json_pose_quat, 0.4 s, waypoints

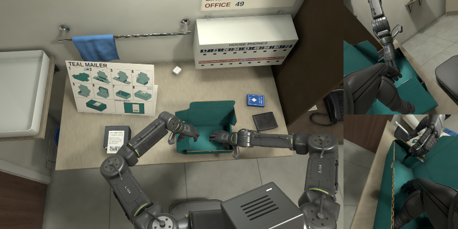R 450 -79 817, -2 -4 -100, 53 84 -4, 81, tips 13 -9 104, 18 89 104, 3 88 106, -11 90 102, -23 87 86. L 459 89 897, -14 7 -99, -3 100 7, 65, tips 13 -1 104, 18 -78 106, 3 -79 105, -10 -78 103, -23 -79 90. Base. Camera 110 182 2052, 39 -2 -92, -7 -100 -1
{"right": {"position": [0.450, -0.079, 0.817], "rotation": [0.003, -0.278, -0.960, 0.022], "gripper": 0.081, "thumb": [0.013, -0.009, 0.104], "index": [0.018, 0.089, 0.104], "middle": [0.003, 0.088, 0.106], "ring": [-0.011, 0.090, 0.102], "little": [-0.023, 0.087, 0.086]}, "left": {"position": [0.459, 0.089, 0.897], "rotation": [0.070, 0.017, -0.997, -0.035], "gripper": 0.065, "thumb": [0.013, -0.001, 0.104], "index": [0.018, -0.078, 0.106], "middle": [0.003, -0.079, 0.105], "ring": [-0.010, -0.078, 0.103], "little": [-0.023, -0.079, 0.090]}, "base": [0.000, 0.000, 0.000]}

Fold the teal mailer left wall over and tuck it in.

{"right": {"position": [0.448, -0.083, 0.806], "rotation": [0.010, -0.280, -0.959, 0.040], "thumb": [0.011, -0.012, 0.103], "index": [0.017, 0.089, 0.104], "middle": [0.002, 0.084, 0.108], "little": [-0.024, 0.088, 0.086]}, "left": {"position": [0.464, 0.104, 0.905], "rotation": [0.030, 0.031, -0.995, 0.086], "gripper": 0.053, "thumb": [0.013, -0.011, 0.105], "index": [0.018, -0.073, 0.106], "middle": [0.003, -0.074, 0.105], "ring": [-0.010, -0.075, 0.102], "little": [-0.023, -0.076, 0.091]}}
